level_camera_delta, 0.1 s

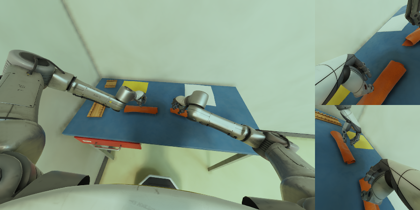R 134 576 432, 0 100 1, -46 -1 89, 29, tips 15 29 134, 25 74 135, 7 75 135, -11 74 131. L -114 604 514, 2 100 4, -41 4 -91, 19, tips 16 -33 135, 25 -68 135, 6 -68 136, -11 -69 131. Base. Head 6 50. Camera 796, 0 77 64, 100 0 0

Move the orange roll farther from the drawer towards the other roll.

R521501494500510500497t500501500i500499500m500499500r500498500 L513489500499509501503t500501500i500499500m500498500r500498500 E500500
